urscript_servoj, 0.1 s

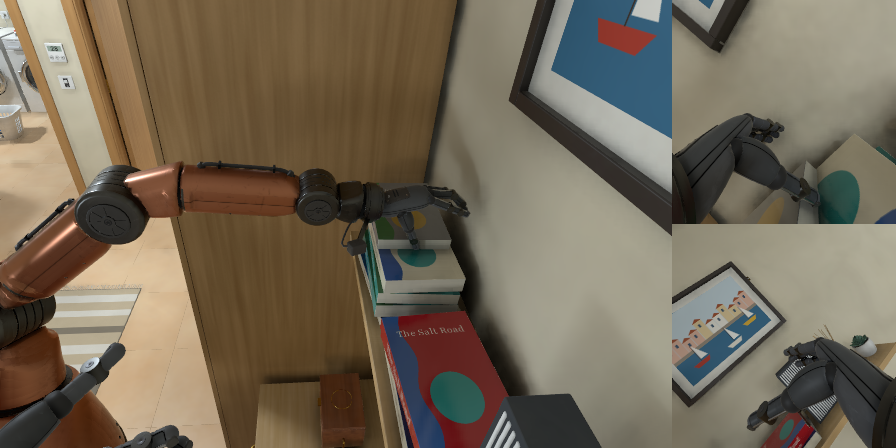R joints -21 -23 -9 131 10 -30 57, 436 -195 295, 75 63 17, 62 -77 12, 81, tips 13 -10 103, 18 89 104, 3 90 105, -11 90 102. L joints -19 46 -28 53 -5 3 5, 782 181 152, 70 1 -72, -72 -2 -70, 81, tips 12 10 103, 18 -89 104, 3 -90 105, -11 -90 102. Torso joints 407. Camera 551 -362 558, 8 81 -59, 100 -8 4
servoj([-0.3626, -0.3965, -0.1579, 2.2942, 0.1778, -0.5314, 0.9888]) # right
rq_move(0) # right
set_thumb([0.013, -0.010, 0.103]) # right
set_index([0.018, 0.089, 0.104]) # right
set_middle([0.003, 0.090, 0.105]) # right
set_ring([-0.011, 0.090, 0.102]) # right
servoj([-0.3262, 0.7991, -0.4833, 0.9246, -0.0928, 0.0523, 0.0895]) # left
rq_move(0) # left
set_thumb([0.012, 0.010, 0.103]) # left
set_index([0.018, -0.089, 0.104]) # left
set_middle([0.003, -0.090, 0.105]) # left
set_ring([-0.011, -0.090, 0.102]) # left
set_torso([0.407])

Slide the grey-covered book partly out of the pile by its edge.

servoj([-0.3617, -0.3993, -0.1565, 2.2958, 0.1790, -0.5308, 0.9875]) # right
servoj([-0.3453, 0.7686, -0.4938, 0.9437, -0.0949, 0.0578, 0.0891]) # left
rq_move(5) # left
set_thumb([0.012, 0.006, 0.104]) # left
set_index([0.018, -0.084, 0.105]) # left
set_middle([0.003, -0.084, 0.105]) # left
set_ring([-0.011, -0.085, 0.102]) # left
